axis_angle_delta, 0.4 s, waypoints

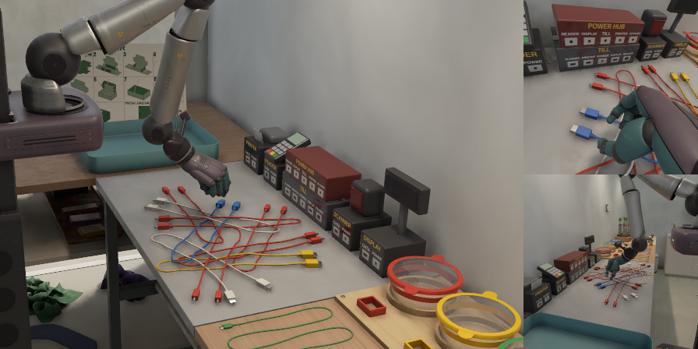R 447 10 60, 28 32 -91, 75 -66 0, 14, tips 15 26 125, 15 67 126, 6 44 74, -10 40 67, -21 39 60. Base. Camera -226 -1654 799, 41 84 -36, 91 -42 4

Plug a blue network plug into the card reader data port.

position: 1.9 2.3 -5.0; rotation: -0.77 0.56 -0.30 2.0; gripper: 1.4; thumb: 0.0 0.0 0.0; index: 0.0 0.0 0.0; middle: 0.0 0.0 0.0; ring: 0.0 0.0 0.0; little: 0.0 0.0 0.0
base: 0.0 0.0 0.0
